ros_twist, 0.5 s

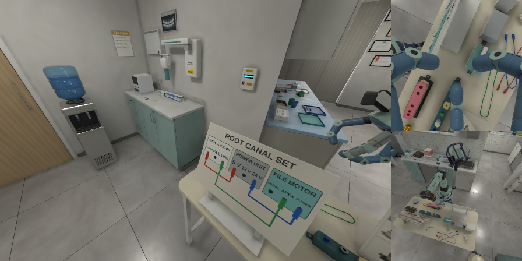R 357 -144 1290, 13 50 -86, 71 -65 -27, 44, tips 0 -31 134, 25 15 132, -25 15 132. Base. Camera 63 217 1521, 85 7 -52, 8 -100 0

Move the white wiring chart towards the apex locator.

twist: {linear: {x: 0.097, y: 0.129, z: 0.001}, angular: {x: -0.09, y: 0.10, z: 0.05}}
gripper: {position: 0.045}
thumb: {thumb_x: 0.000, thumb_y: 0.002, thumb_z: 0.000}
index: {index_x: 0.000, index_y: 0.000, index_z: 0.000}
middle: {middle_x: 0.000, middle_y: 0.000, middle_z: 0.000}
cmd_vel: {linear: {x: 0.000, y: 0.000}, angular: {z: 0.000}}
